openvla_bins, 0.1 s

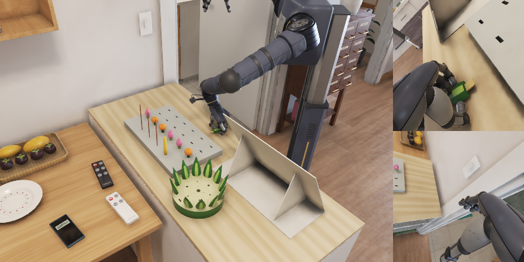R 101 -596 1633, -2 80 60, -100 -5 4, 96, tips 15 -12 123, 21 106 124, 4 106 125, -13 107 122, -28 104 102. L 99 6 1597, -2 80 60, -61 -48 63, 21, tips 16 -22 106, 17 -71 107, 6 -44 74, -10 -40 66, -22 -39 59. Base. Camera 959, 2 -80 -60

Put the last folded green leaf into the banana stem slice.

128 128 128 128 128 128 255 128 128 128 128 128 128 128 128 128 128 128 128 128 128 128 128 128 128 128 128 128 54 128 128 128 128 128 128 128 128 128 128 128 128 128 128 128 128 128 128
